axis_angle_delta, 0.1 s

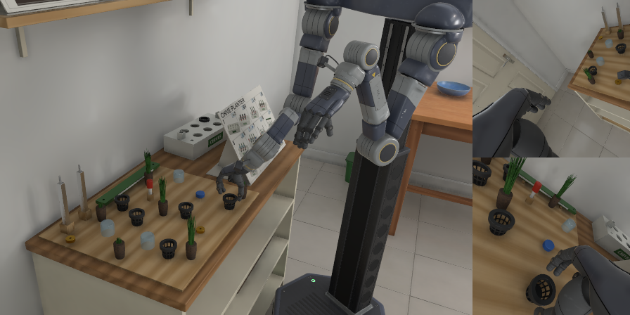R 466 -157 64, 0 0 -100, 29 -96 0, 58, tips 15 10 125, 24 83 126, 6 83 125, -10 40 66, -21 39 60. L 429 146 384, 0 0 -100, -100 0 0, 96, tips 15 12 123, 21 -106 124, 4 -106 125, -13 -107 122, -28 -104 102. Base. Camera 1225 860 835, -54 -71 -45, -81 58 5

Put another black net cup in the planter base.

right position: 0.0 -0.1 -1.2; rotation: -0.05 1.00 -0.01 0.1; gripper: 5.8; thumb: 0.0 0.0 0.0; index: 0.0 0.0 0.0; middle: 0.0 -0.1 0.0; ring: 0.0 0.0 0.0; little: 0.0 0.0 0.0
base: 0.0 0.0 0.0
